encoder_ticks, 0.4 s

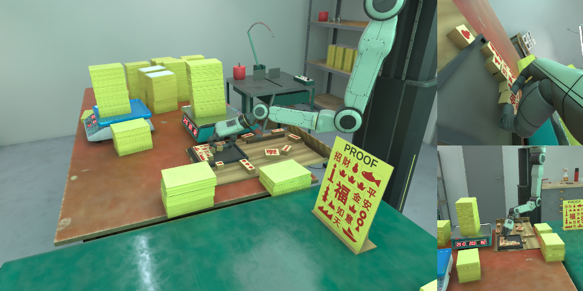R joints 57 1 93 20 -39 -51, 439 -455 812, 11 -47 -88, 91 -32 28, 13, tips 23 34 128, 24 78 131, 8 54 76, -13 51 67. Torso joints 689. Base. Camera 1111 614 1439, -48 -76 -44, -83 55 -4
2691,2064,3106,2277,1602,1465,13,23,34,128,24,78,131,8,54,76,-13,51,67,689,0,0,2048

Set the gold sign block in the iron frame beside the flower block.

2690,2073,3093,2276,1604,1465,0,23,38,127,24,72,128,8,54,76,-13,51,67,689,0,0,2048
